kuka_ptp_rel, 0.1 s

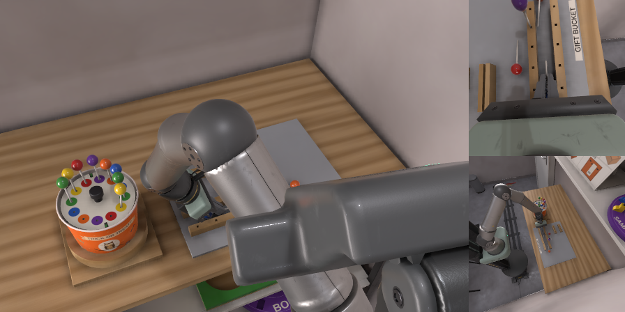R joints -28 40 -10 110 -36 49 -42, 496 37 31, 0 -58 -82, -100 0 0, 3. Torso joints 528. Camera -118 286 944, 61 -28 -74, -39 -92 3

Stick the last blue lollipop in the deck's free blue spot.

PTP_REL {A1 -0.75, A2 -1.57, A3 -0.47, A4 0.12, A5 0.79, A6 0.74, A7 0.15}
GRIP(0.5)
